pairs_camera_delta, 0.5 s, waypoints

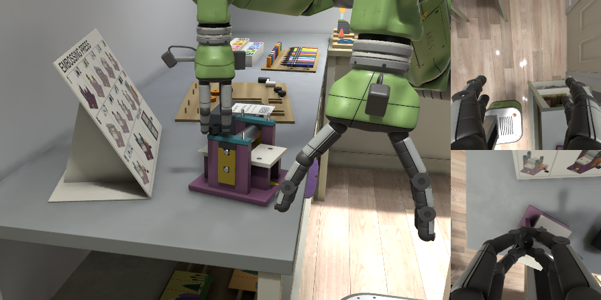R -18 -44 918, 0 93 36, -6 -36 93, 0, tips 19 -4 146, 18 6 145, -18 4 145, -18 -4 145. L 138 65 549, -13 98 16, -96 -17 24, 126, tips 18 74 147, 18 -74 147, -18 -74 147, -18 74 147. Base. Camera 1229, 0 -93 -36

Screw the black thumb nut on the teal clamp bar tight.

R: position x=+0 y=-1 z=-1 rotation rx=+0.0 ry=+57.4 rz=+22.8 grip=+1 thumb thumb_x=-1 thumb_y=+29 thumb_z=-20 index index_x=+0 index_y=-40 index_z=-31 middle middle_x=+0 middle_y=-40 middle_z=-33 ring ring_x=+0 ring_y=+40 ring_z=-33 | L: position x=+0 y=+0 z=+0 | base forward=+0 left=+0 turn_left=+0.0
